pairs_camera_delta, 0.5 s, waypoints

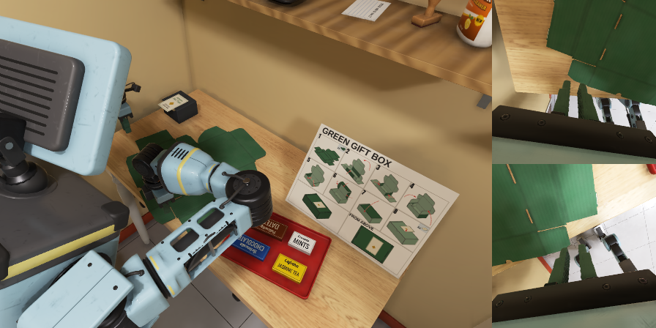R -251 134 979, 0 69 73, 54 61 -58, 17. L -445 -134 1174, 0 69 72, 61 57 -54, 14. Base. Camera 902, 0 -69 -72

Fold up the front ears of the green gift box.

R: position x=+1 y=+41 z=+41 rotation rx=+0.0 ry=+0.0 rz=+0.1 grip=-17 | L: position x=-24 y=+55 z=+82 rotation rx=+0.2 ry=+3.7 rz=+4.0 grip=-14
